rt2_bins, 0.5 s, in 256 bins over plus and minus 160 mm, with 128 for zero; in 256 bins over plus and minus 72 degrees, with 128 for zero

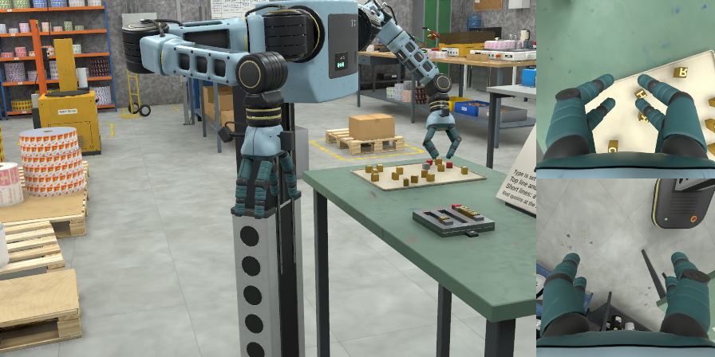R 150 -481 1071, 0 0 -100, 0 100 0, 112, tips 19 -66 131, 19 66 131, -19 66 131, -19 -66 131. L 252 490 955, 17 -39 -90, -91 -41 0, 29, tips 19 23 131, 19 -22 131, -19 -22 131, -19 22 131. Base. Camera 627 -1361 1369, -46 85 -25, 88 46 -4

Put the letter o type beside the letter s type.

0 128 129 128 128 128 128 0 128 128 128 128 128 128 128 128 128 128 128 128 112 199 118 128 128 124 190 128 128 128 128 128 128 128 128 128 128 128 128 128 128 128
